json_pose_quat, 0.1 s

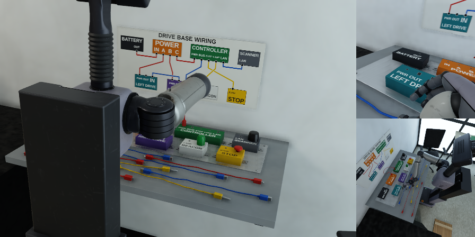R 416 184 66, -2 67 -74, 100 8 5, 15, tips 13 20 104, 13 59 105, 5 36 62, -8 34 55. Base. Camera -854 -516 735, 88 28 -38, 32 -94 5
{"arm": {"position": [0.416, 0.184, 0.066], "rotation": [0.250, -0.626, -0.691, -0.261], "gripper": 0.015, "thumb": [0.013, 0.020, 0.104], "index": [0.013, 0.059, 0.105], "middle": [0.005, 0.036, 0.062], "ring": [-0.008, 0.034, 0.055]}, "base": [0.000, 0.000, 0.000]}

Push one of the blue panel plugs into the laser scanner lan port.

{"arm": {"position": [0.416, 0.183, 0.066], "rotation": [0.251, -0.626, -0.691, -0.261]}, "base": [0.001, 0.053, 0.000]}
